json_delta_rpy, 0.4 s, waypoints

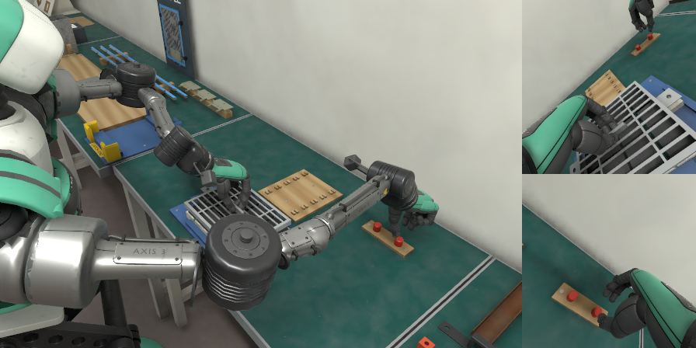R 749 -176 55, 4 1 -100, 97 25 4, 27, tips 15 26 124, 24 70 125, 6 68 125, -10 40 65, -21 39 59. L 442 29 72, 6 1 -100, -99 -16 -6, 1, tips 15 -38 125, 23 -55 125, 6 -54 126, -10 -43 56, -22 -42 51. Base. Camera 215 -658 670, 32 75 -58, 92 -40 -2

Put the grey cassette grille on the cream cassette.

{"right": {"position": {"x": -1.1, "y": -1.9, "z": -10.0}, "rotation": {"roll": 0.6, "pitch": -0.6, "yaw": 0.0}, "grip": 0.31, "thumb": {"thumb_x": 0.1, "thumb_y": -2.3, "thumb_z": 0.3}, "index": {"index_x": 0.0, "index_y": -0.3, "index_z": -0.2}, "middle": {"middle_x": 0.0, "middle_y": 1.7, "middle_z": -0.3}, "ring": {"ring_x": 0.0, "ring_y": 0.2, "ring_z": 0.9}, "little": {"little_x": -0.4, "little_y": 0.0, "little_z": 0.2}}, "left": {"position": {"x": 0.4, "y": -0.1, "z": -1.6}, "grip": 0.00, "thumb": {"thumb_x": -0.9, "thumb_y": -12.0, "thumb_z": -4.0}, "index": {"index_x": -0.2, "index_y": 5.1, "index_z": -1.1}, "middle": {"middle_x": -0.7, "middle_y": 7.4, "middle_z": -3.7}, "ring": {"ring_x": -0.1, "ring_y": -0.3, "ring_z": -0.2}, "little": {"little_x": 0.7, "little_y": 0.7, "little_z": 0.6}}}
